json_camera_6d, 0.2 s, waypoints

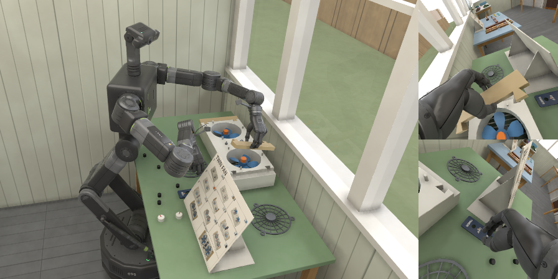R -54 151 1787, 0 77 64, 39 59 -70, 6, tips 15 36 124, 24 57 126, 6 57 126, -10 40 66, -22 39 60. L 196 19 1765, -31 87 38, -45 -48 75, 36, tips 15 -21 124, 23 -72 125, 6 -72 125, -10 -42 56, -22 -41 51. Base. Camera 2006, 6 -84 -54
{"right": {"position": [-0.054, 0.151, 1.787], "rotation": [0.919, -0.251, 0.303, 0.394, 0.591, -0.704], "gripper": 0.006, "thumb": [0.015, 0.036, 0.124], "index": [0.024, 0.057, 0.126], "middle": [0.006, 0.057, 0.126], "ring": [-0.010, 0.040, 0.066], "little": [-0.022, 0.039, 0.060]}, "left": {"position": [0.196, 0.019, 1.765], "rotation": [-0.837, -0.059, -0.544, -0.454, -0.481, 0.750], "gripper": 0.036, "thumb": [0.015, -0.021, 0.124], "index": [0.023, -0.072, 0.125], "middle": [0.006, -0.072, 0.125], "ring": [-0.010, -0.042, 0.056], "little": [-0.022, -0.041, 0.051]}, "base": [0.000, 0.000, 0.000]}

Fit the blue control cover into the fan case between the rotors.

{"right": {"position": [-0.061, 0.190, 1.797], "rotation": [0.926, -0.164, 0.339, 0.372, 0.531, -0.761], "gripper": 0.006, "thumb": [0.015, 0.036, 0.124], "index": [0.023, 0.057, 0.126], "middle": [0.006, 0.057, 0.126], "ring": [-0.010, 0.040, 0.067], "little": [-0.021, 0.039, 0.060]}, "left": {"position": [0.197, 0.055, 1.762], "rotation": [-0.933, 0.069, -0.354, -0.336, -0.525, 0.782], "gripper": 0.022, "thumb": [0.018, -0.050, 0.115], "index": [0.022, -0.056, 0.121], "middle": [0.005, -0.058, 0.120], "ring": [-0.010, -0.041, 0.056], "little": [-0.021, -0.040, 0.052]}, "base": [0.000, 0.000, 0.000]}
